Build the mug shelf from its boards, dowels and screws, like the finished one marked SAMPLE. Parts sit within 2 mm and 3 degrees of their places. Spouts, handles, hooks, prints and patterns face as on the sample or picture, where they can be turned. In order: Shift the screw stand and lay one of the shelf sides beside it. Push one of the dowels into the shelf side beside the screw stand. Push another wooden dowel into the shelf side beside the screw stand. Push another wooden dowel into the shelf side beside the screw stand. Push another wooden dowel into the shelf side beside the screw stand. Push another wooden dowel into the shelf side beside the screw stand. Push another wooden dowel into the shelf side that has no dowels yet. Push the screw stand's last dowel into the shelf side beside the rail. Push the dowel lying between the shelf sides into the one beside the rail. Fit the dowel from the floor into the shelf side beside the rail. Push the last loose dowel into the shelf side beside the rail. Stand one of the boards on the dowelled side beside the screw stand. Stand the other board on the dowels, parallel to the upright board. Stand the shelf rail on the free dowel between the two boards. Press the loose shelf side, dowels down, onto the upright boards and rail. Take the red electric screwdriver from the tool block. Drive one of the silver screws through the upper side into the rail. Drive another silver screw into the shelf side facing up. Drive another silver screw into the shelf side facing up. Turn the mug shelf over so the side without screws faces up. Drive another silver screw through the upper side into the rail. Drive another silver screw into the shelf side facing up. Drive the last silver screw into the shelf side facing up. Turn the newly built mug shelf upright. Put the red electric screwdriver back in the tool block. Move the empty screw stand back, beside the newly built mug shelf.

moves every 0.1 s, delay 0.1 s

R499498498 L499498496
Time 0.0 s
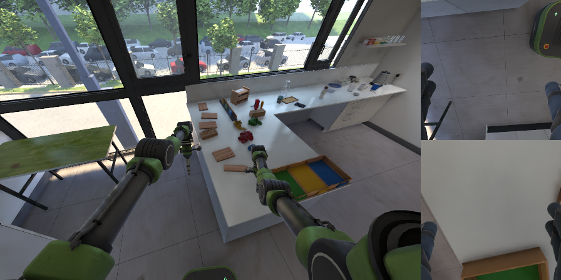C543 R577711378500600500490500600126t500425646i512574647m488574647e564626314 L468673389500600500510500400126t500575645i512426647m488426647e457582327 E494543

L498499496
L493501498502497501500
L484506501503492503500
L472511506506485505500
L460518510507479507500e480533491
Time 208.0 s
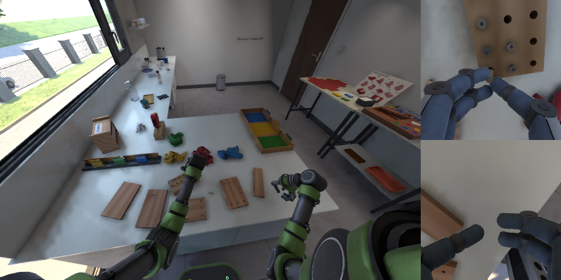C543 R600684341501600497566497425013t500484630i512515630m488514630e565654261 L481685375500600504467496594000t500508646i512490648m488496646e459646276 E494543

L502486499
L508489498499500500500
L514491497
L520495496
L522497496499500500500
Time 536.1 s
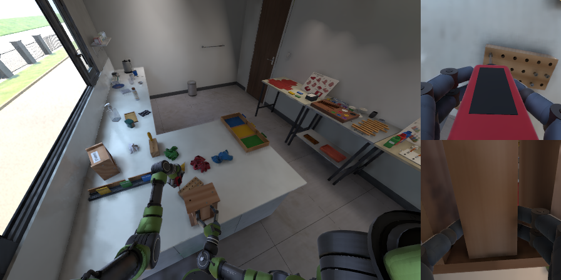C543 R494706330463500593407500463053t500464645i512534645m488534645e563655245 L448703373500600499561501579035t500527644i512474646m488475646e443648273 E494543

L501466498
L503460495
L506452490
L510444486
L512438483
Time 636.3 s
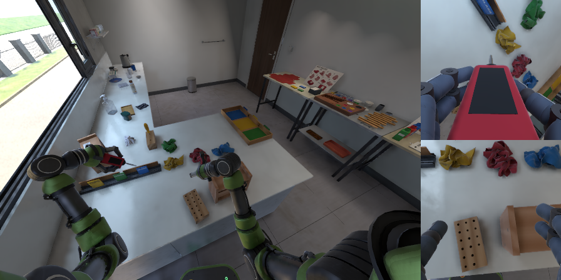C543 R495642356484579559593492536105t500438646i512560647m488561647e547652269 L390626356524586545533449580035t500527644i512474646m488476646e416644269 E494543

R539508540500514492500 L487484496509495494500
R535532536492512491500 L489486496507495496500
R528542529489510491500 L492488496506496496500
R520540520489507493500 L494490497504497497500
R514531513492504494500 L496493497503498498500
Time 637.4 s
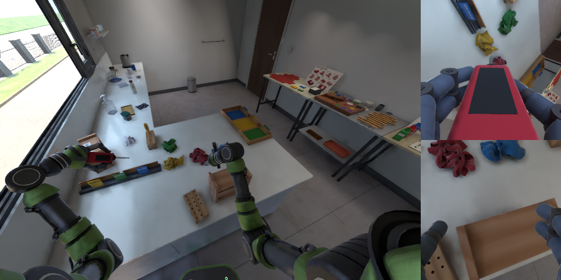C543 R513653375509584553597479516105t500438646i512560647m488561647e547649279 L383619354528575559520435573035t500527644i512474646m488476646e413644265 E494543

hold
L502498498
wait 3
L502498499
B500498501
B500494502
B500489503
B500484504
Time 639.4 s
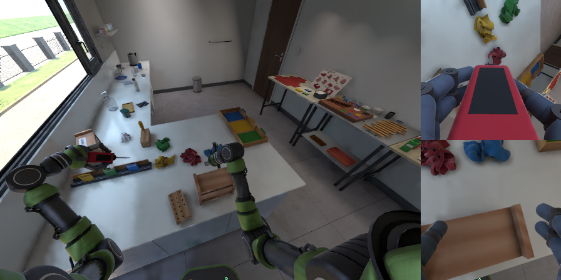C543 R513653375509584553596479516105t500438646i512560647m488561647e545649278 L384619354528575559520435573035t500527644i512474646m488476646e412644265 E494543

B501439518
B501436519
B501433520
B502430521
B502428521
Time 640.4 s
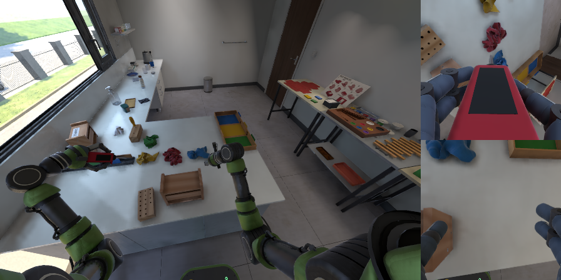C543 R513652375509584553596479516105t500438646i512560647m488561647e543649278 L383619355528575559520435573035t500527644i512474646m488476646e410644266 E494543

R502500500 B502420524
B501420524
B501419523
B501420523
B502420523
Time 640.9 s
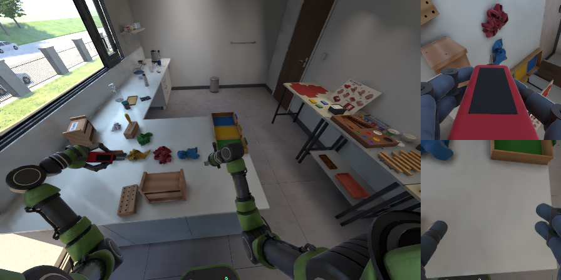C543 R513653375509584553597479516105t500438646i512560647m488561647e543649278 L383619355528575559520435573035t500527644i512474646m488476646e410644266 E494543

B502421524
B502422523
B501424523
B501425522
B502427522
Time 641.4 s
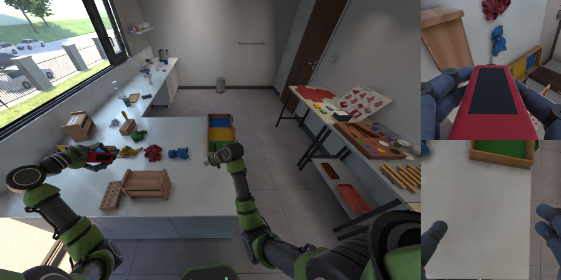C543 R513653375509584553597479516105t500438646i512560647m488561647e543649278 L383619355528575559520435573035t500527644i512474646m488476646e410644266 E494543

B502429521
B501432520
B501434519
B501437519
B501440518
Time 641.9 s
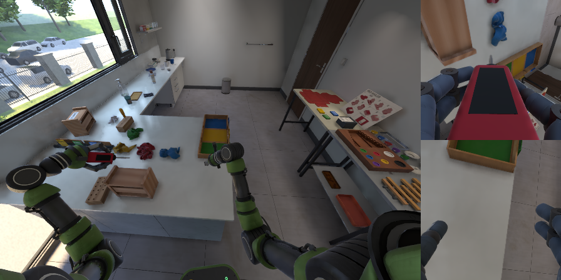C543 R513653375509584553597480516105t500438646i512560647m488561647e543649278 L383619355528575559520435573035t500527644i512474646m488476646e410644265 E494543

B500444517
B501447515
B501451515
B501454514
B500459512
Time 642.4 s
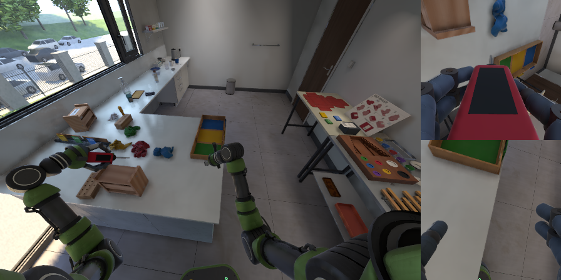C543 R513653375509584553597480516105t500438646i512560647m488561647e544649278 L383618355528575559520435573035t500527644i512474646m488476646e411644266 E494543

B500463511
B500468510
B500472509
B500476507
B500481505
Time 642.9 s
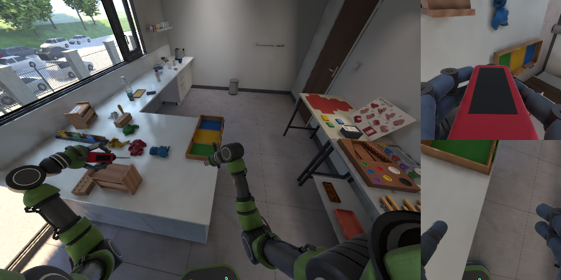C543 R513653375509584553597480516105t500438646i512560647m488561647e545649278 L383618354528575559520435573035t500527644i512474646m488476646e412644265 E494543

B500485504
B500490503
hold
B501496503
B502488508
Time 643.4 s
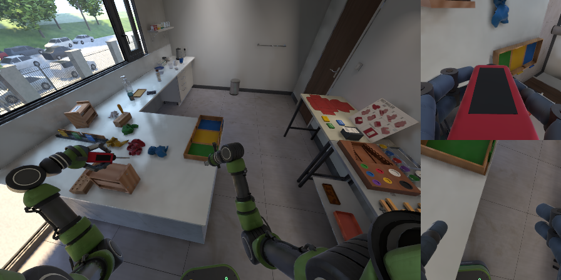C543 R513653375509584553597480516105t500438646i512560647m488561647e546649278 L383618354528575559520435573035t500527644i512474646m488476646e413644265 E494543

B504475518
B505463526
B507453533
B509444539
B511438545
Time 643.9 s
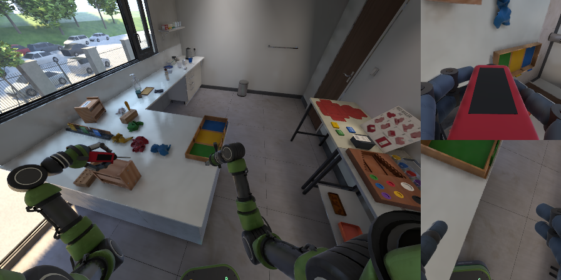C543 R514653375509584553597479516105t500438646i512560647m488561647e546649278 L385619355528575559520435573035t500527644i512474646m488476646e413645266 E494543

B512434548
B512432549
B512432549
B512434548
B511438545
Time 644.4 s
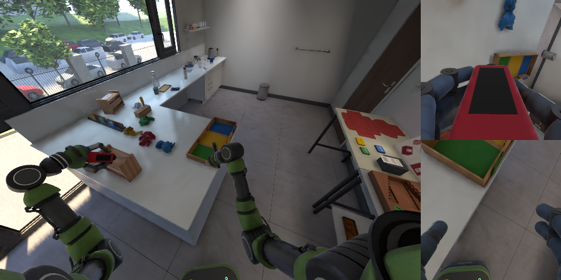C543 R513653375509584553596479516105t500438646i512560647m488561647e544649277 L383619355528575559520435573035t500527644i512474646m488476646e411644266 E494543

B510445540
B508453533
B506463526
B503475518
B502487510
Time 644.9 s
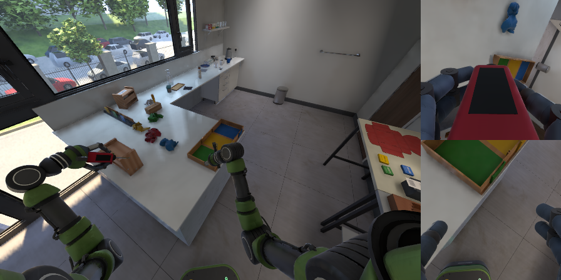C543 R512653375509584553597480516105t500438646i512560647m488561647e544649278 L383618354528576559520435573035t500527644i512474646m488476646e411644265 E494543

B501493505
B501489508
B503478516
B506464525
B508453533
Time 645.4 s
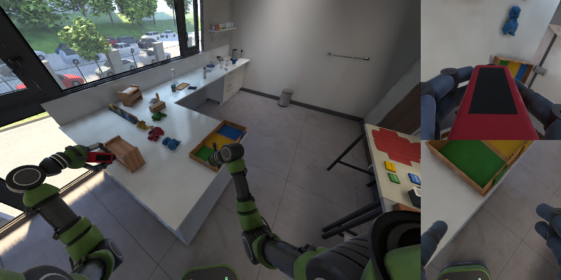C543 R514652375510584554596479516105t500438646i512560647m488561647e549649278 L384619355529575559519435573035t500527644i512474646m488476646e415644266 E494543

B509444539
B510438543
B511434546
B512432549
B512432549
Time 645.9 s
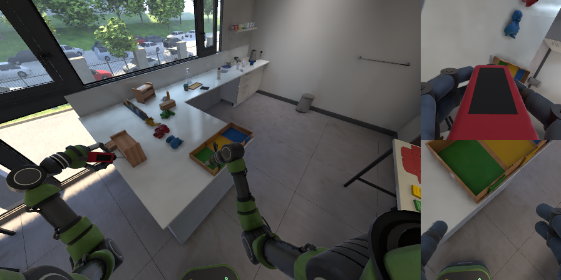C543 R513653375509584553597480516105t500438646i512560647m488561647e544649277 L383618355528575559520435573035t500527644i512474646m488476646e410645266 E494543

B512434548
B511438544
B510444540
B508452533
B506463527
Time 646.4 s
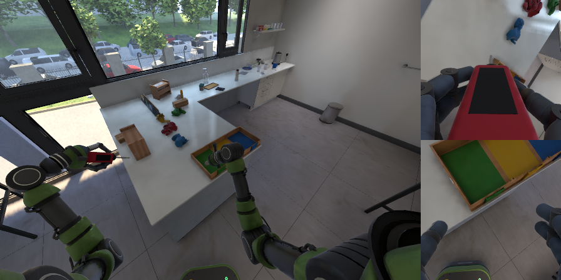C543 R512653375509584553597480516105t500438646i512560647m488561647e543649277 L383618354528575559520435573035t500527644i512474646m488476646e410644266 E494543

B504474519
B502486511
B501494503
B502498499
B505495498
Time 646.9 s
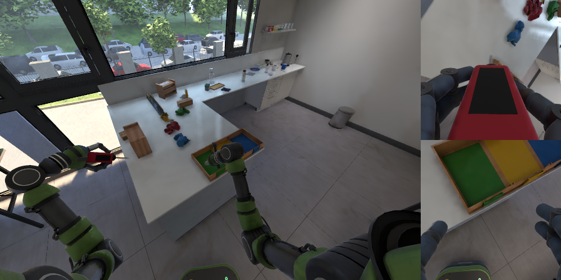C543 R513653375509584553597480516105t500438646i512560647m488561647e546649278 L383619354528575559520435573035t500527644i512474646m488476646e413644265 E494543

B509492498
B512488498
B515485497
L503498500 B517482496
B520479495
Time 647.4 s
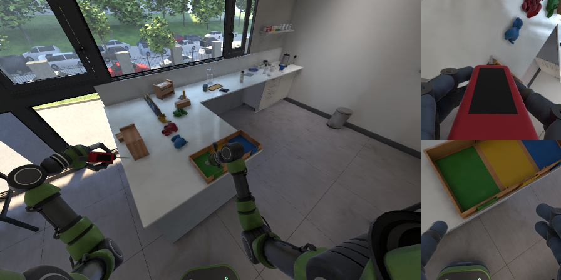C543 R513653375509584553597479516105t500438646i512560647m488561647e546649278 L384619355528575559520435573035t500527644i512474646m488476646e413644264 E494543

B523477495
B526474495
B528472494
B531469493
B534467492
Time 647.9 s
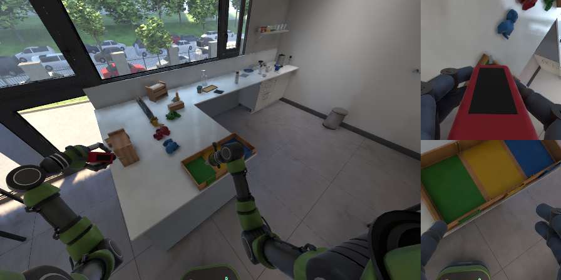C543 R513653375509584553596479516105t500438646i512560647m488561647e546649277 L384619355528575559520435573035t500527644i512474646m488476646e413644264 E494543

B536464492
B538462491
B540459491
B542457490
B544455490
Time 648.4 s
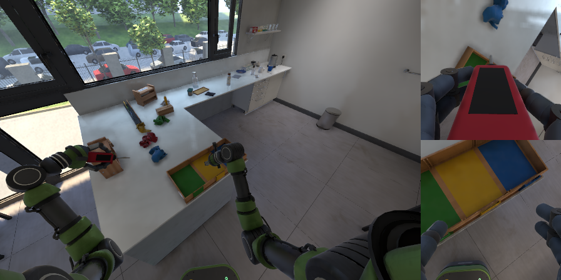C543 R513653375509584553596479516105t500438646i512560647m488561647e545649277 L384619355528575559520435573035t500527644i512474646m488476646e412644263 E494543

B546454489
B548452489
B549450489
B551448489
B552447488
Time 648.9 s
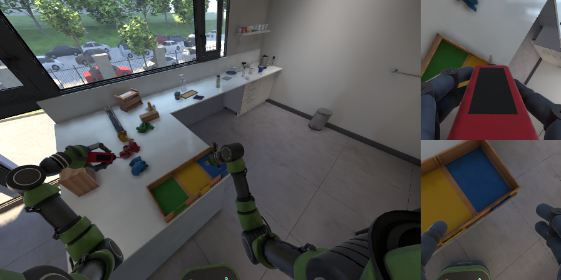C543 R513653375509584553596479516105t500438646i512560647m488561647e544649276 L384619355528575559520435573035t500527644i512474646m488476646e411644262 E494543

B553446487
B554445487
B555445488
B556444488
B556443487
